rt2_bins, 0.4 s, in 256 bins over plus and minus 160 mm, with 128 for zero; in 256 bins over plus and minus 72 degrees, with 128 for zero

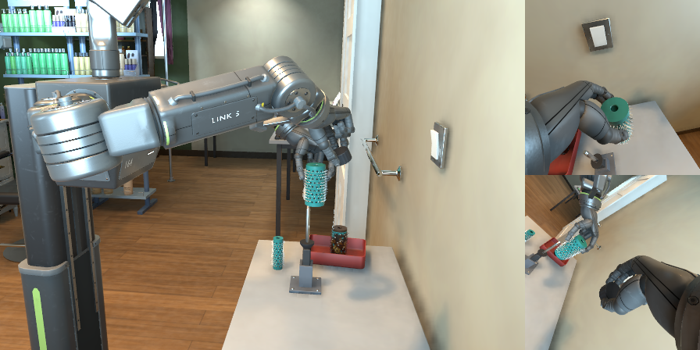R 586 -178 404, 40 26 -88, 18 92 35, 24, tips 11 21 104, 20 56 105, 4 59 105, -9 36 47, -18 35 43. L 539 -3 319, 13 -49 -86, -97 -26 0, 45, tips 13 -9 104, 21 -67 105, 6 -67 106, -9 -35 47, -18 -35 43. Base. Camera 600 -982 573, -18 95 -25, 98 18 1

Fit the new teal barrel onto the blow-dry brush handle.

0 128 129 128 128 128 128 226 128 128 128 128 128 128 128 128 128 128 128 128 128 128 128 116 176 125 129 128 130 160 128 128 128 128 128 128 128 128 128 128 128 128 128 128 128 128 128 128
